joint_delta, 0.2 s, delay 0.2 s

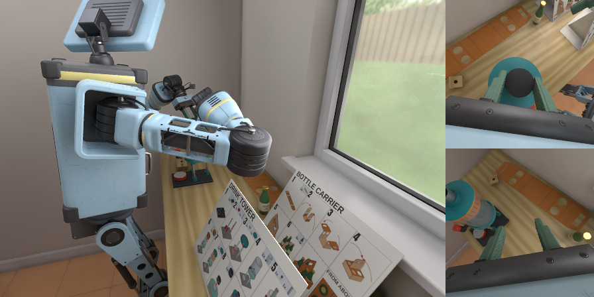R joints 83 48 -73 137 -121 74 49, 390 -94 326, 49 41 -77, 64 -77 -1, 54. L joints 53 43 -32 131 -103 91 2, 377 137 330, 26 -53 -81, -91 -42 -1, 47. Torso joints 516. Base. Camera -50 -870 641, 46 79 -40, 86 -51 -1

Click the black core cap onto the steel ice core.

L497498496499493496498490 B500500500
